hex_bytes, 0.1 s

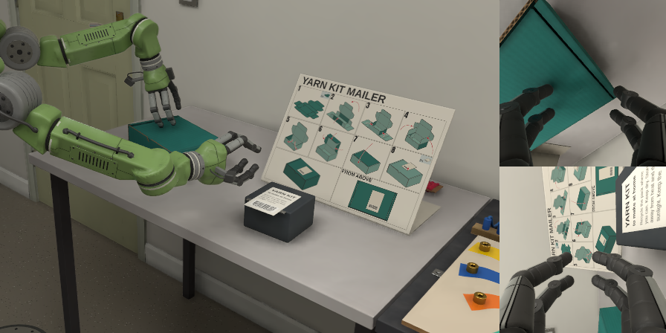R 23 494 1203, 74 10 66, -8 99 -7, 25, tips 18 -21 146, 18 20 146, -18 20 146, -18 -21 147. L -206 533 1588, 28 95 14, 5 -16 99, 80, tips 18 48 147, 18 -47 146, -18 -48 147, -18 48 147. Base. Camera 642, 2 40 92, 100 -5 0

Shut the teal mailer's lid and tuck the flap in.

8BE84372F7CD7747F5CCB8008008008008008008008008008008008008008008008008008005A9800800800800800800800800800800800800800800800
